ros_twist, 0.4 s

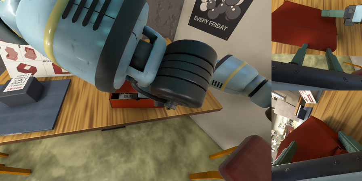R 631 -83 98, 1 94 -34, 65 -26 -71, 110. L 452 -60 181, 56 1 -83, 1 -100 0, 50. Base. Head 0 50. Camera 226 0 456, 64 0 -77, 0 -100 0

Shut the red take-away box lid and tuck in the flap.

right_twist: {linear: {x: -0.004, y: -0.001, z: -0.002}, angular: {x: 0.01, y: -0.07, z: 0.04}}
right_gripper: {position: 0.110}
left_twist: {linear: {x: 0.003, y: -0.001, z: -0.089}, angular: {x: 0.00, y: -0.23, z: 0.00}}
left_gripper: {position: 0.050}
cmd_vel: {linear: {x: 0.000, y: 0.000}, angular: {z: 0.000}}
head: {pan: 0.00, tilt: 0.00}
